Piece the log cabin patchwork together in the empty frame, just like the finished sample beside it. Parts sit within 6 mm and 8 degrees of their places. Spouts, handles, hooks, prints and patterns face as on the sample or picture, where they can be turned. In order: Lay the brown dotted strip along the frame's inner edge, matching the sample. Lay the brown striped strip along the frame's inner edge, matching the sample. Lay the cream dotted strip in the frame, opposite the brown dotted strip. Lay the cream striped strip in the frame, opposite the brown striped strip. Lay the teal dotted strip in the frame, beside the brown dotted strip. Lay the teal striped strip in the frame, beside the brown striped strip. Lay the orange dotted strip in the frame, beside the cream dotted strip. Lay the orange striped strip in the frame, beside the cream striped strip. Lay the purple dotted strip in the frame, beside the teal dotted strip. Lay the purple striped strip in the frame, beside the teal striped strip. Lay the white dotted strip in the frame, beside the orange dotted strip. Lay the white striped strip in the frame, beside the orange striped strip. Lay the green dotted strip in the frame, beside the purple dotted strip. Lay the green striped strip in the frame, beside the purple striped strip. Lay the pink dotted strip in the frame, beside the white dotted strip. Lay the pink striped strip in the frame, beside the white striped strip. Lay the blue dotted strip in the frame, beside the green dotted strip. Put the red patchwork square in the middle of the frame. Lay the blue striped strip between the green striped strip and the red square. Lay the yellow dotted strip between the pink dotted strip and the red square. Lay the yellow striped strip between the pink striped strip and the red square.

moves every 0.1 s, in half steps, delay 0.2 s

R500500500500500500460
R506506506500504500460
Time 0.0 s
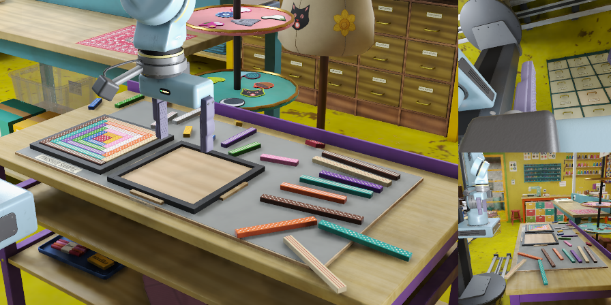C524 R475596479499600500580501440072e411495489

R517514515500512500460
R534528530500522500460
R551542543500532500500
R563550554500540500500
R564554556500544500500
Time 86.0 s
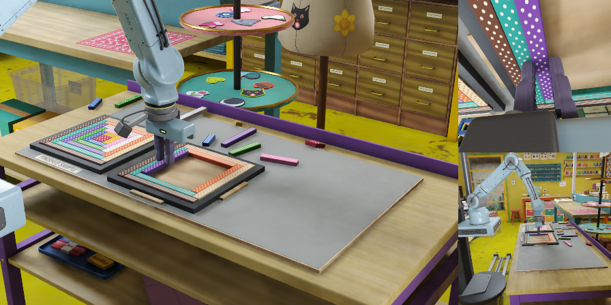C524 R462651577498600501580502440015e437527550

R500500502
hold
hold
hold
R500484500
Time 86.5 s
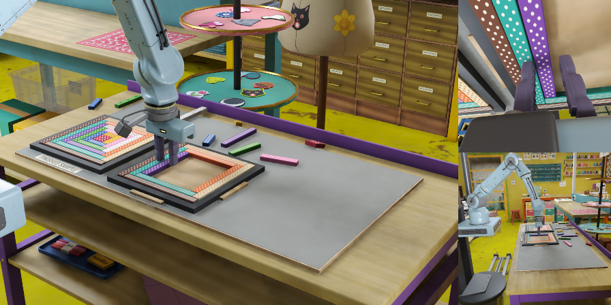C524 R462651577498600501580502440025e437527550

R502470502
R511472511
R528484526
R549490549
R566492566
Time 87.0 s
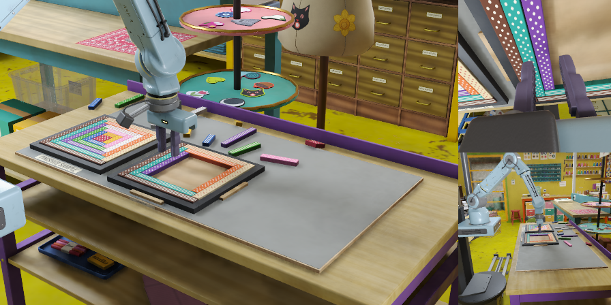C524 R465646580498600501580502440025e435525549

R575496575498502500500
R579498575
R579500577
R577502575500500498500
R571508571
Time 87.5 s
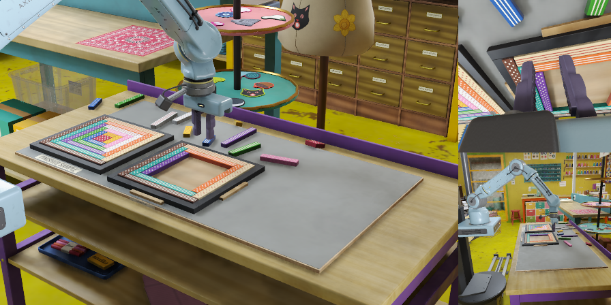C524 R485644600498600500579501439025e442540557

R564512562500502498500
R549512547
R532508534
R517504515
hold
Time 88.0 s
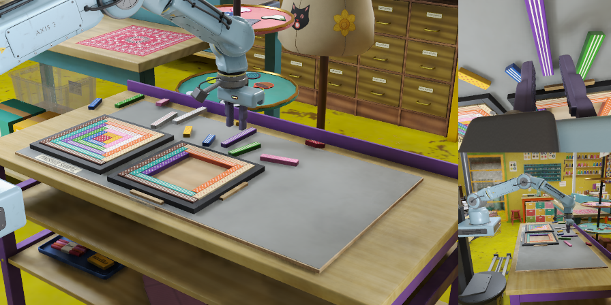C524 R500647615499600500579501438025e446560566

hold
R500500500
hold
R500506502
R500516502
R502524502
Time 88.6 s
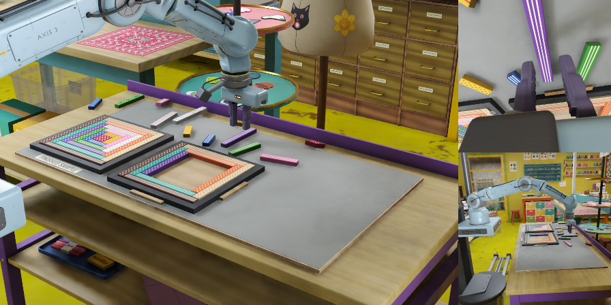C524 R501647616499600500579500438025e446562566

R502526500
R500522500
R500514500
hold
hold
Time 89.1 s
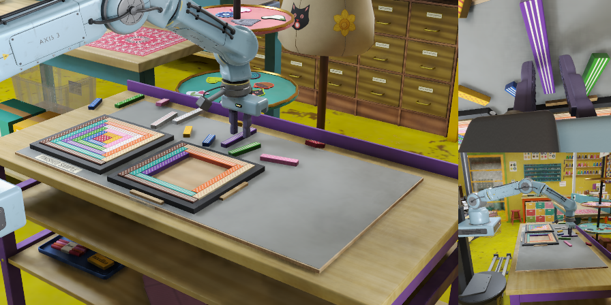C524 R501653616499600500579500438025e447566567

hold
R500500500500500500475
hold
hold
hold
